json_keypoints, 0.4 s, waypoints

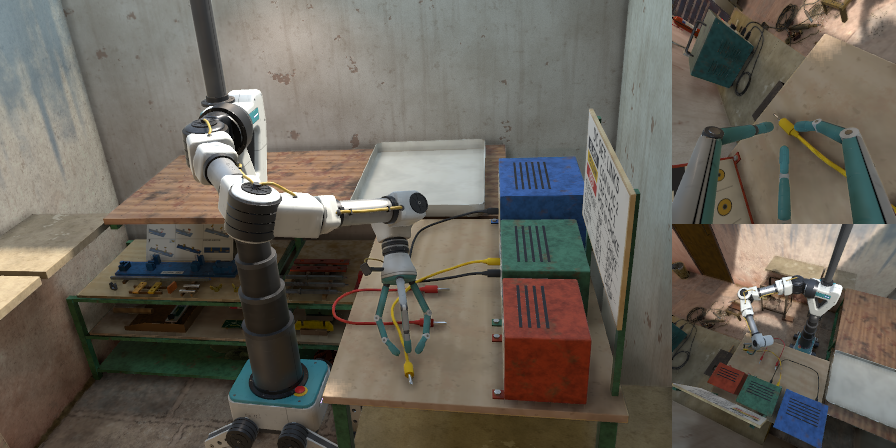R 521 -453 46, 17 -66 -73, -18 70 -69, 37, tips 0 -25 199, 22 12 200, -22 13 199. Base. Camera 723 -1508 867, -26 86 -43, 96 24 -11
{"arm": {"points": [500.4, -372.8, 133.2, 526.3, -472.6, 65.5, 516.2, -432.4, 26.3], "thumb": [0.0, -24.7, 199.1], "index": [21.6, 12.4, 199.5], "middle": [-21.6, 13.1, 199.1]}, "base": [0.0, 0.0, 0.000]}

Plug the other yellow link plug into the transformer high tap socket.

{"arm": {"points": [503.0, -386.6, 113.1, 527.8, -486.6, 45.5, 518.3, -447.0, 6.7], "thumb": [0.0, -23.8, 199.1], "index": [20.6, 12.0, 199.5], "middle": [-21.7, 13.1, 199.1]}}
